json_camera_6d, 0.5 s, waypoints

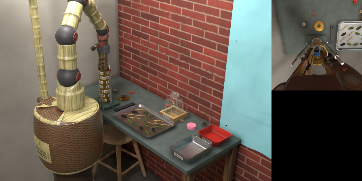R -213 -147 2574, 1 89 45, 64 34 -69, 26. Base. Camera 2046, 0 -89 -45
{"arm": {"position": [-0.213, -0.147, 2.574], "rotation": [0.767, -0.296, 0.569, 0.641, 0.342, -0.687], "gripper": 0.026}, "base": [0.000, 0.000, 0.000]}

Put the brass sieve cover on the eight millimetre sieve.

{"arm": {"position": [-0.210, -0.172, 2.564], "rotation": [0.767, -0.297, 0.568, 0.641, 0.342, -0.687], "gripper": 0.027}, "base": [0.000, 0.000, 0.000]}
